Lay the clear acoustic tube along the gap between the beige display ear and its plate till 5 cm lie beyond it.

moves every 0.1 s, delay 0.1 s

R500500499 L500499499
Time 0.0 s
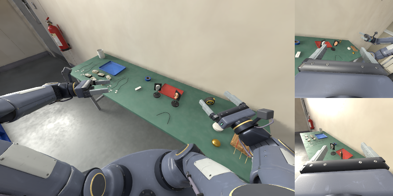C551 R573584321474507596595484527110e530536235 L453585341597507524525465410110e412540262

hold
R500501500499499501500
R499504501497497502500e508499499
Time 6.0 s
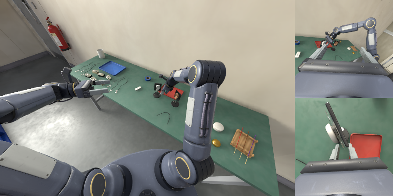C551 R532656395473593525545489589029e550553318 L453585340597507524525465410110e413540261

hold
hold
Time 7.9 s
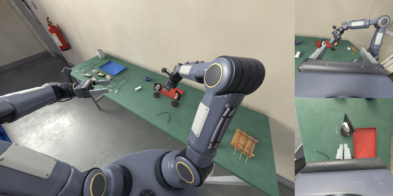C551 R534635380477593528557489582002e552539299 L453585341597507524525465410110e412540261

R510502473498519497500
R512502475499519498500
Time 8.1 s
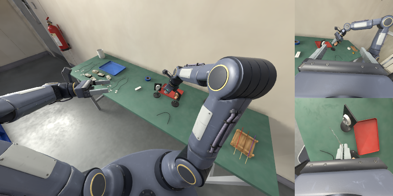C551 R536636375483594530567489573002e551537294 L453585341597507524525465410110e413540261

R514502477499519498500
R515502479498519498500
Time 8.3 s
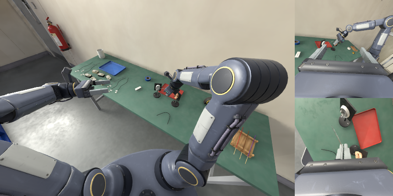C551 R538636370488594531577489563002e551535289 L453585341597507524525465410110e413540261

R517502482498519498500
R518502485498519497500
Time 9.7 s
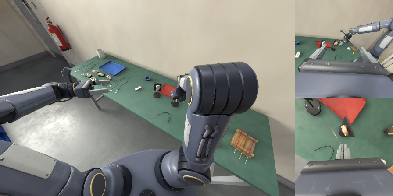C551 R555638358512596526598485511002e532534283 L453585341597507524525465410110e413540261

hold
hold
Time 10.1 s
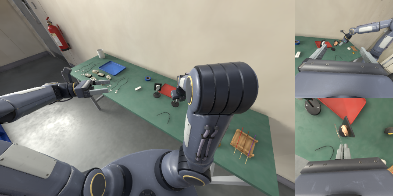C551 R555638358512596526598485511002e532534283 L453585341597507524525465410110e413540261

R505501502500501500500e496502506
R510502505500502500500e493504511
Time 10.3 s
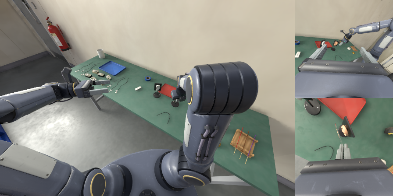C551 R555638359512596526598485511002e533534283 L453585341597507524525465410110e413540261

R513502507500502500500e491506514
R514503507500502501500e492506515
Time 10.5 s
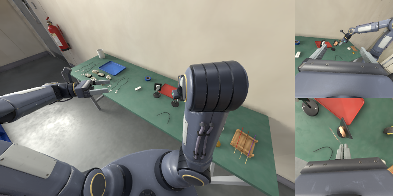C551 R558639360513596526598485509002e531535285 L453585341597507524525465410110e413540261

R513504505500502500500e497505513
R510506504500502500500e501504511
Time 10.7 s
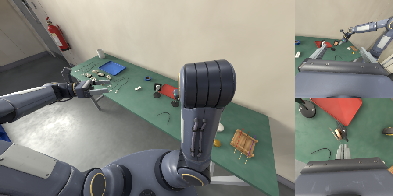C551 R560640361512596525599485508002e529536288 L453585341597507524525465410110e413540261

R506508502
R503511500
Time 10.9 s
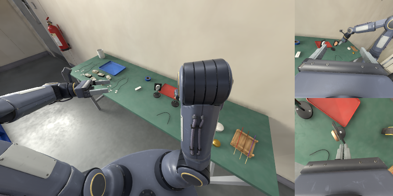C551 R562641362513596525599485507002e530537290 L453585341597507524525465410110e413540261

R501513498
R500515498500499500500
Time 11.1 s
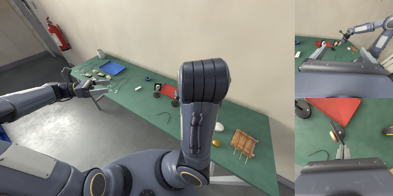C551 R563644362513596525599485507002e530538292 L453585341597507524525465410110e413540261

R500517498500497500500
R501518498500496500500
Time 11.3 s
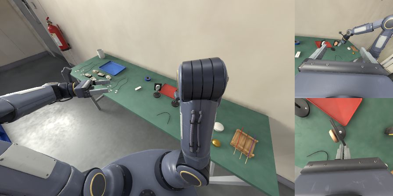C551 R562647362513596525599485508002e530538294 L453585341597507524525465410110e413540261

R501517498501496500500
R501512498501497500500
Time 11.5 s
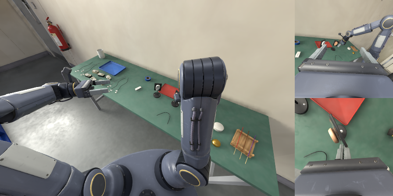C551 R563651362512596525598485511002e532539296 L453585341597507524525465410110e413540261

R500508498500498500500
hold
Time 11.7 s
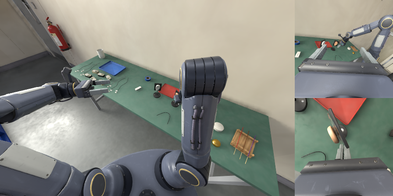C551 R563654362511596526598485513002e533540298 L453585341597507524525465410110e413540261

hold
hold
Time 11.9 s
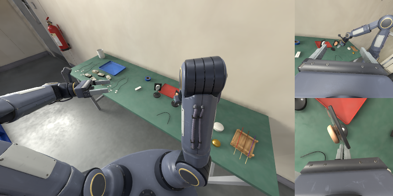C551 R562654362511596526598485513002e534540299 L453585341597507524525465410110e413540261

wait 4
R501500499500500500526
hold
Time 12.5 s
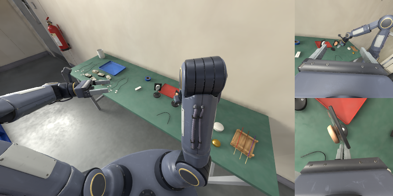C551 R562654362511596526598485513002e534540299 L453585341597507524525465410110e413540261

hold
R500499500
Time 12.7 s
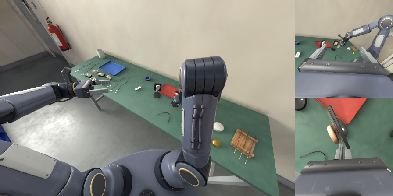C551 R563655362511596526598485513015e534540299 L453585341597507524525465410110e413540261

hold
R500499499
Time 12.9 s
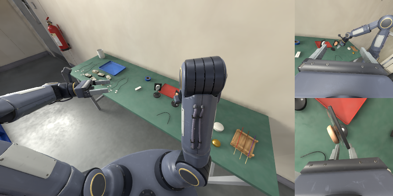C551 R563654362511596526598485513028e534540299 L453585341597507524525465410110e413540261

R500498498
R500494497
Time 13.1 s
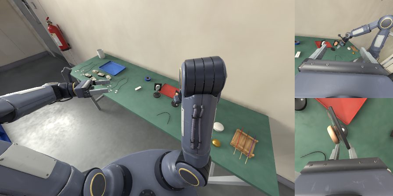C551 R563654362511596526598485513028e533540299 L453585341597507524525465410110e413540261

R500488495501500500500
R499479492
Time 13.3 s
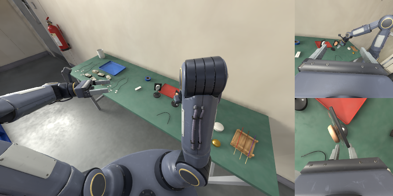C551 R562653361511596526598485513028e533540298 L453585341597507524525465410110e413540261

R496473490500500500508
R488470491
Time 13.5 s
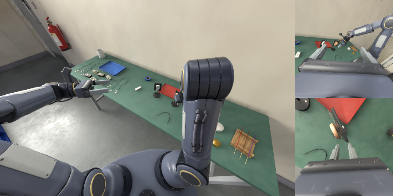C551 R562648360511596527598485513028e533538294 L453585341597507524525465410110e412540261

R479471492500500500519
R469472492
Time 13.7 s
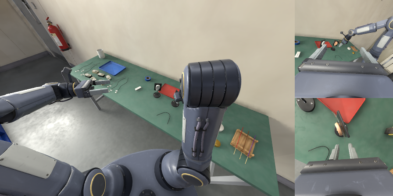C551 R560644358511596526598485513030e531536288 L453585341597507524525465410110e412540261

R463472492500500500512e467501471
R463473493e460506475
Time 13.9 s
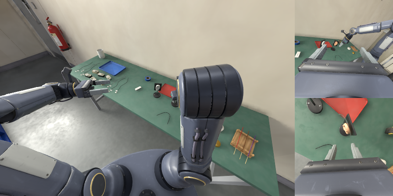C551 R552636356511596527598485513054e527535281 L453585341597507524525465410110e412540261

R466476495500500500503e464508478
R476483496e476507484
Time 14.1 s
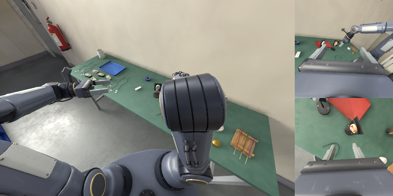C551 R544631355511596527598485513060e519536276 L453585341597507524525465410110e413540262

R485489497e485505490
R494495498e492503496
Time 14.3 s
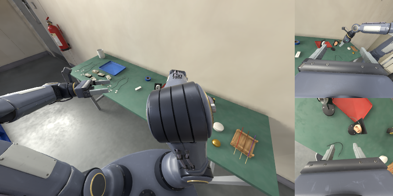C551 R540628355512596527598484513060e513537272 L453585341597507524525465410110e413540262

R499498499
hold
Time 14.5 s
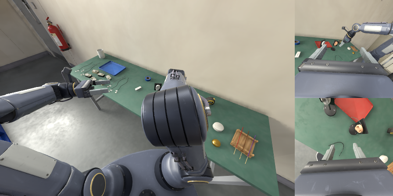C551 R538627355511596527598485513060e511538271 L453585341597507524525465410110e413540262

hold
hold
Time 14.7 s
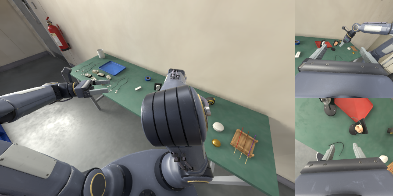C551 R538627355511596527598485513060e511538270 L453585341597507524525465410110e413540261

hold
hold
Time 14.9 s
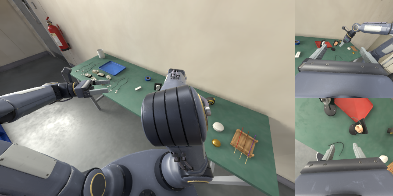C551 R538627355511596527598485513060e511538271 L453585341597507524525465410110e413540261

hold
hold
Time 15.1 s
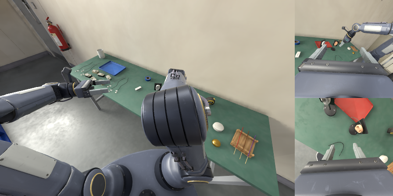C551 R538627355511596527598485513060e511538271 L453585341597507524525465410110e413540261

hold
hold
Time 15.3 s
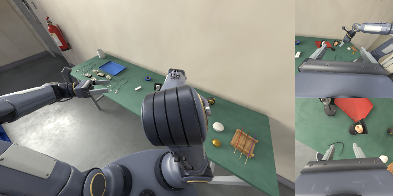C551 R538627355511596527598485513060e511538271 L453585341597507524525465410110e413540261

done
